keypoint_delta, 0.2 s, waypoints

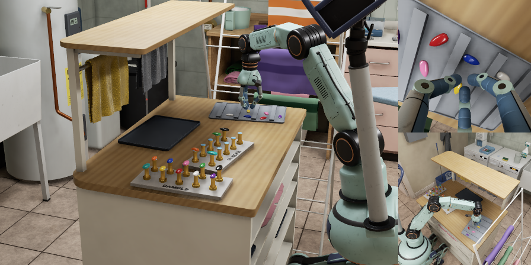R 200 706 2145, 0 100 0, -97 0 24, 12, tips 0 -14 147, 12 7 147, -12 7 147. Base. Camera 1600, 0 36 93, 100 0 0

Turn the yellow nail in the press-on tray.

R503499512492500494506500506i501500499m500500500
